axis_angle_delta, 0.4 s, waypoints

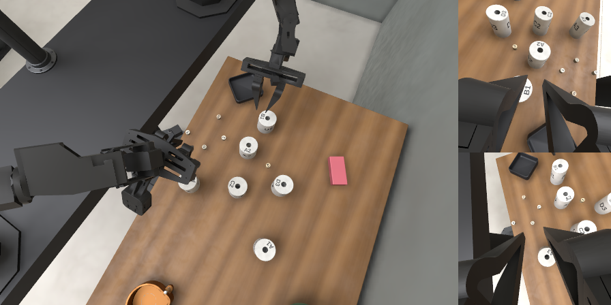R 335 -9 178, 1 52 -85, 100 7 5, 27. L 419 201 111, 14 -62 -78, -98 -21 -1, 22. Camera 521 -93 676, -18 24 -95, 84 54 -3

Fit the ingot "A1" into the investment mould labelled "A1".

right position: 1.7 10.2 -10.9; rotation: -0.44 0.19 -0.88 17.7
left position: -0.7 5.0 2.0; rotation: -0.99 -0.13 -0.03 14.6
